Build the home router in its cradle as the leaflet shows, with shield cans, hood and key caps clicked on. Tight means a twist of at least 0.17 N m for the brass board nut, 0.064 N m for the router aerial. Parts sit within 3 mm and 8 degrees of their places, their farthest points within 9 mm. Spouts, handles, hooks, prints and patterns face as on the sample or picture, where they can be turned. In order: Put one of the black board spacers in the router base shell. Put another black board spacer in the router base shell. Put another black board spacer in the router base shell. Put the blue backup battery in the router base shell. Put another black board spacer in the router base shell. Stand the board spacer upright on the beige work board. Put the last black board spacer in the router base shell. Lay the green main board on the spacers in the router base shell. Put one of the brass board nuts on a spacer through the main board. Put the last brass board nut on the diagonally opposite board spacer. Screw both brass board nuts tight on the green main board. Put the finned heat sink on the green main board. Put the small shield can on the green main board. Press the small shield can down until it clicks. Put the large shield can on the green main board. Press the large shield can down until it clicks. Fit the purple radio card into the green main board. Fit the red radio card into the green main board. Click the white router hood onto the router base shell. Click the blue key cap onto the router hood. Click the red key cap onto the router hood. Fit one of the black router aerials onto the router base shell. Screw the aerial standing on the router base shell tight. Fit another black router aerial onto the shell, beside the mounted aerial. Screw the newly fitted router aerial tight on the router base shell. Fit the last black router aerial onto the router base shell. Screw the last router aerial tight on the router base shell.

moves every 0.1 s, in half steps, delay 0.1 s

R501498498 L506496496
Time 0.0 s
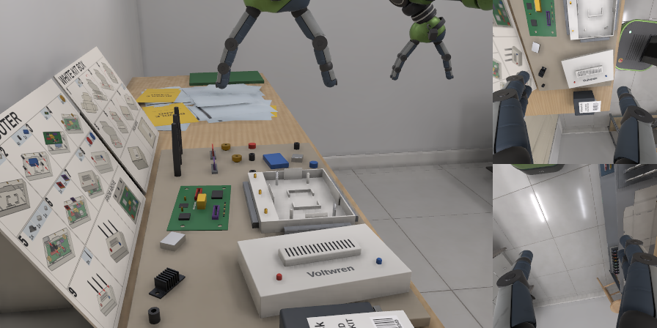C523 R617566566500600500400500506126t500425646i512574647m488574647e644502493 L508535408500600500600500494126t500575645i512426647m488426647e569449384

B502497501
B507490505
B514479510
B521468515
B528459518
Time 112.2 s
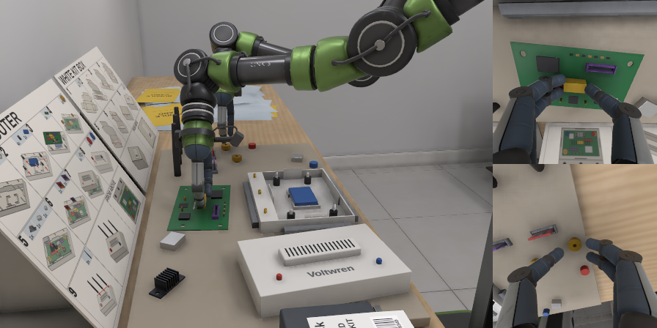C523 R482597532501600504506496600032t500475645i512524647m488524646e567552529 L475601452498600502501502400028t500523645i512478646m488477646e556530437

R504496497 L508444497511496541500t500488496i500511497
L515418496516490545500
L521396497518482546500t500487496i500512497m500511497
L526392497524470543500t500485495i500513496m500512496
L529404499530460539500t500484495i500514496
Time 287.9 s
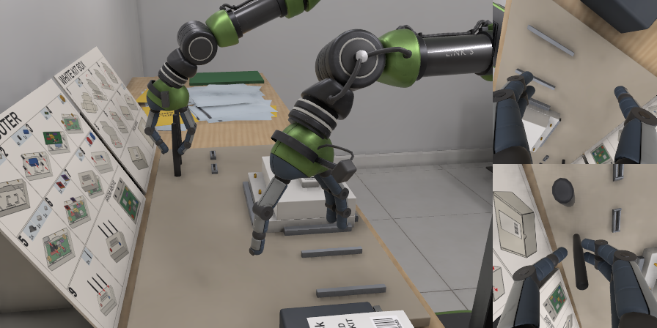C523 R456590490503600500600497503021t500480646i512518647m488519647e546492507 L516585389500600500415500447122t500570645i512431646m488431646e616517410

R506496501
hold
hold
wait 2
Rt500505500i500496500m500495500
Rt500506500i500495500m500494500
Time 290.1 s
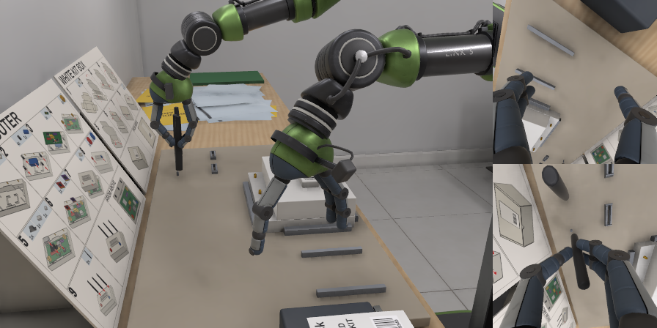C523 R461584484502600501600497508004t500490645i512511646m488510647e557500507 L516585389500600500415500447122t500570645i512431646m488431646e616517410

R595472390498476499500
R596474386498476499500
R598478387498476499500
R596478386500476500500
R598478387500476500500
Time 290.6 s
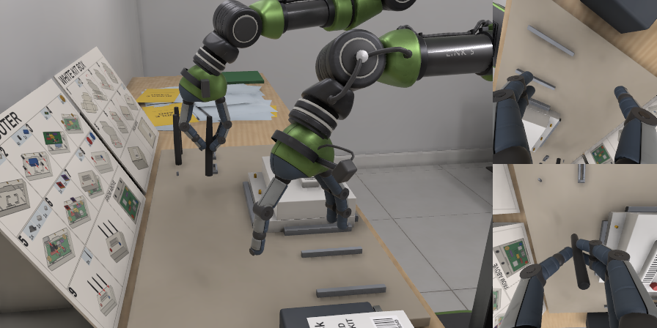C523 R482578460502600501597498525004t500490645i512511646m488510647e574508503 L516585389500600500415500447122t500570645i512431646m488431646e616517410

R596476386500476500500
R595480390498476499500
R587482397498478499500
R572492419499482497500
R553498441499486497500
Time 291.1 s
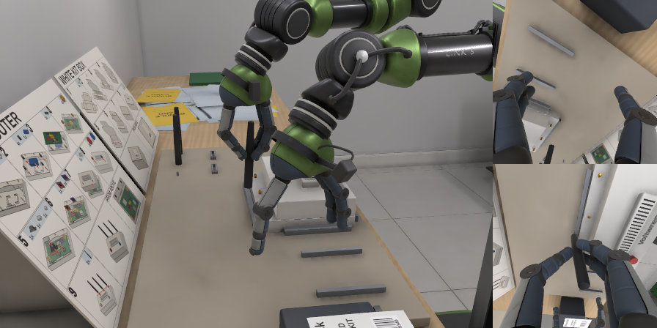C523 R501574437502600501591498541004t500490645i512511646m488510647e583510499 L516585389500600500415500447122t500570645i512431646m488431646e616517410

R530502465498492499500
R514502485
hold
hold
hold
hold
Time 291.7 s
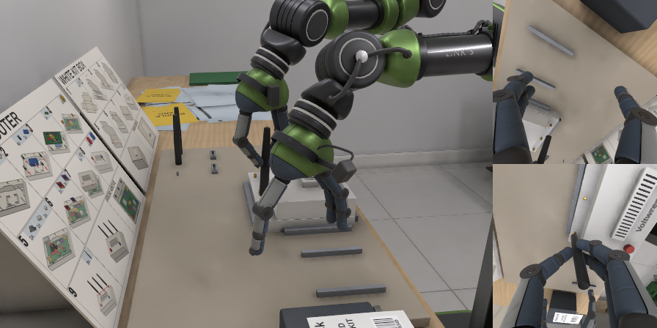C523 R505575433502600501590498544004t500490645i512511646m488510647e584510498 L516585389500600500415500447122t500570645i512431646m488431646e616517410

hold
R501498503
R499500502
hold
hold
R501498503
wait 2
R502500501
R502506501501500498500
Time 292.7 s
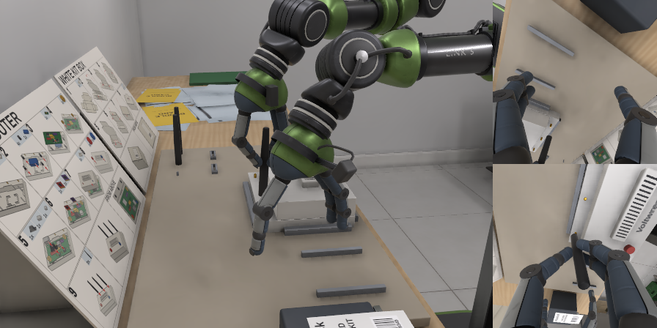C523 R505575433502600501590498544004t500490645i512511646m488510647e584510498 L516585389500600500415500447122t500570645i512431646m488431646e616517410

R502510501t500512495i500489495m500489495
R502512501502500496500
R502512501500500496500
R502512501500500496500t500510496i500491496m500491496
R503514504500500496500t500508497i500493497m500492497
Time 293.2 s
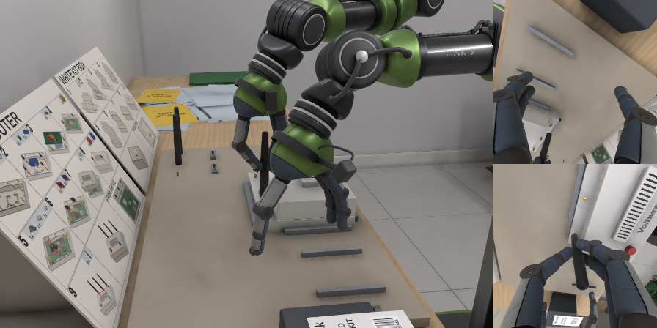C523 R505578433505600501590495544004t500489645i512510646m488510647e582510497 L516585389500600500415500447122t500570645i512431646m488431646e616517410

R504512502
R502512501502500496500
R502512501
R500512500
R502514501499500497500
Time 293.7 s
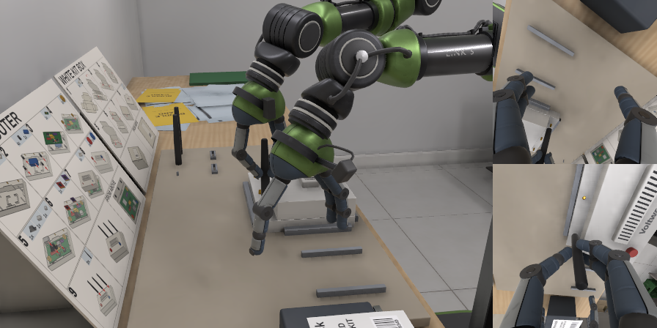C523 R505581433507600502589492544004t500489645i512511646m488510647e581509496 L516585389500600500415500447122t500570645i512431646m488431646e616517410

R502514501
R503512504
R502498501t500510496i500492496m500491496
R503498504i500491497
hold
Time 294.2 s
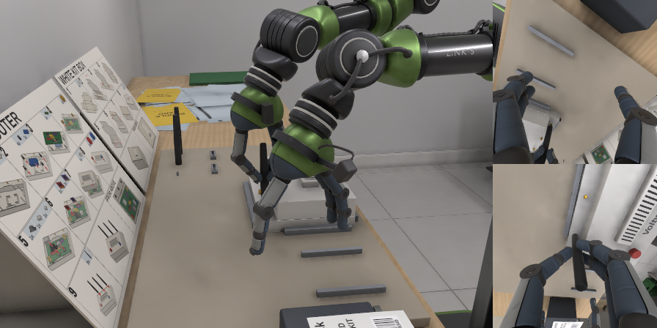C523 R505582433508600502589492544004t500489645i512511646m488510647e580509495 L516585389500600500415500447122t500570645i512431646m488431646e616517410

hold
R504498502
hold
hold
R504486502
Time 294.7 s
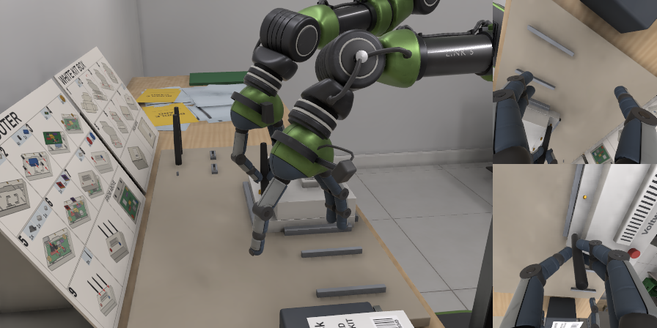C523 R505582433508600502589492544004t500489645i512511646m488510647e580509495 L516585389500600500415500447122t500570645i512431646m488431646e616517410

R501472503
R502466501
R502470501
R504478502499498502500
R504482502
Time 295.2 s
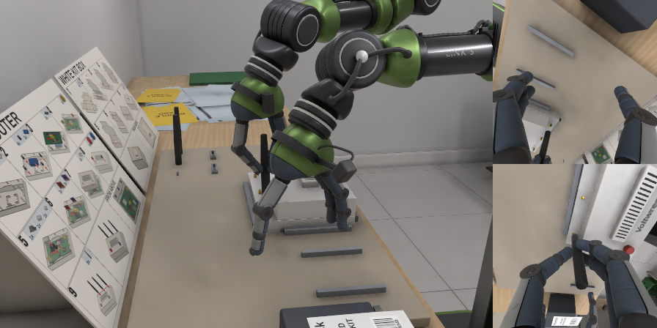C523 R505577433508600502589492544004t500489645i512511646m488510647e581509496 L516585389500600500415500447122t500570645i512431646m488431646e616517410

R504486502
hold
hold
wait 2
R500502500
R500508500
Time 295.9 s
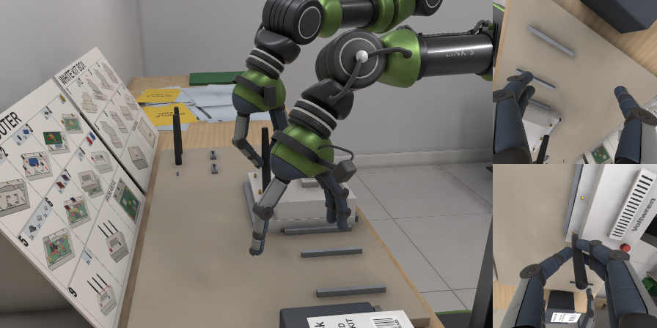C523 R505575433508600502589492545004t500489645i512511646m488510647e582510497 L516585389500600500415500447122t500570645i512431646m488431646e616517410

R502512501
R502514501501500503500
R502512501
R502512501
R502512501499502502500
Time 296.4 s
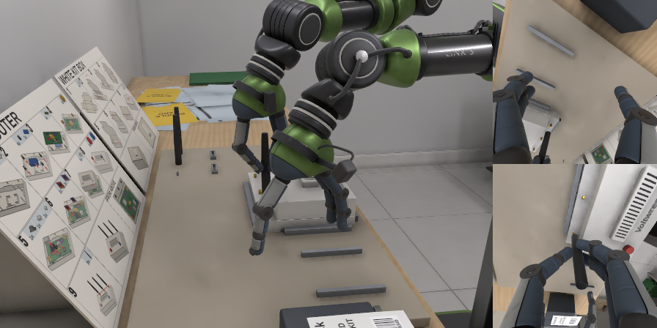C523 R505578433507600502589493545004t500489645i512511646m488510647e582509496 L516585389500600500415500447122t500570645i512431646m488431646e616517410

R502514501
R502514501499500502500
R500512500499500502500
R502512501
R501512503499500502500
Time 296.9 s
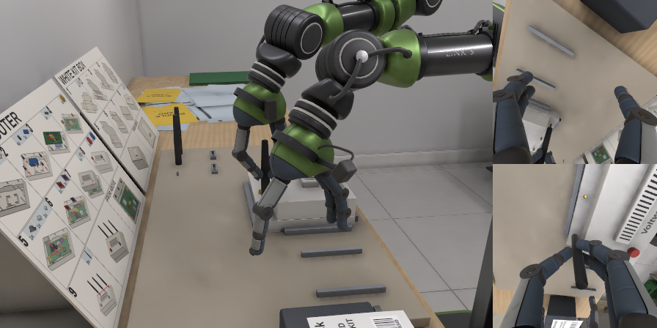C523 R505581432506600502589494544004t500489645i512511646m488510647e581509496 L516585389500600500415500447122t500570645i512431646m488431646e616517410

R501512503
R501512503
R502508501
R502504501
R501498503t500510496i500490495m500489495
